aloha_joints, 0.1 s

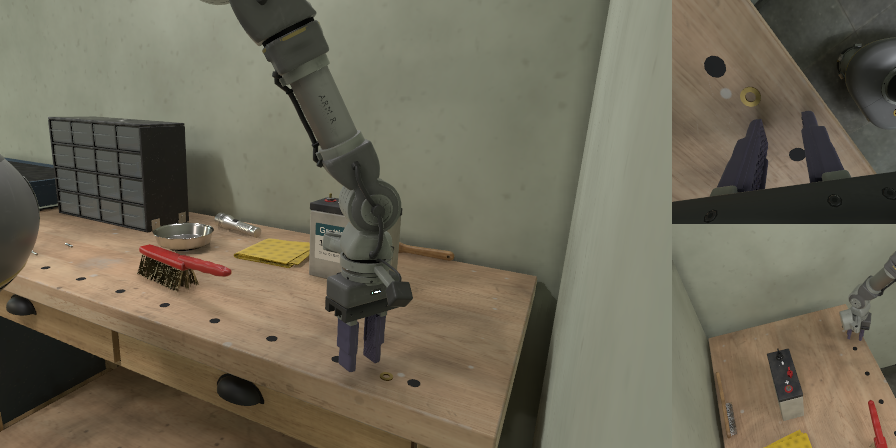R joints 56 82 2 70 -4 28 -114, 356 -452 27, 0 0 -100, -89 46 0, 34. Torso joints 410. Camera -187 -679 375, 86 43 -26, 46 -89 4
[0.971, 1.432, 0.038, 1.218, -0.073, 0.494, -1.993, 0.36, 0.410]

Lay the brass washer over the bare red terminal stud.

[0.993, 1.490, 0.047, 1.070, -0.079, 0.585, -2.015, 0.36, 0.410]
